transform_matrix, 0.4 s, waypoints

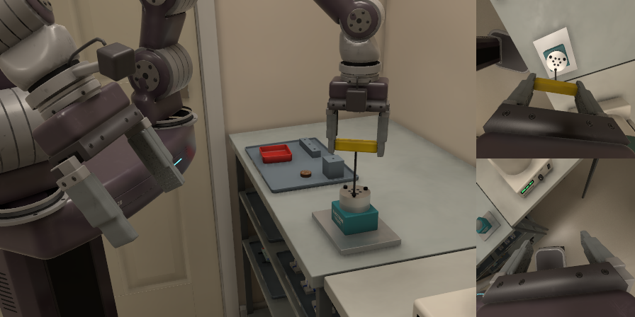R 322 -245 280, 47 11 -87, 8 -99 -8, 94. L 449 204 187, -1 0 -100, 100 9 -1, 75. Base. Camera 601 -594 503, -41 83 -38, 91 41 -7
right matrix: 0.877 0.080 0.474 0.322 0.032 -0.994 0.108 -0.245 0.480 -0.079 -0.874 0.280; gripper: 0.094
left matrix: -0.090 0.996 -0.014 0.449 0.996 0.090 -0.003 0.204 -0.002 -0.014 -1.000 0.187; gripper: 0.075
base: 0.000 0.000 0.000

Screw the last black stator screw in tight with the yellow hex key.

right matrix: 0.877 0.080 0.475 0.322 0.032 -0.994 0.107 -0.245 0.480 -0.079 -0.874 0.280
left matrix: 0.749 0.662 -0.006 0.453 0.662 -0.749 -0.003 0.203 -0.006 -0.002 -1.000 0.185; gripper: 0.065
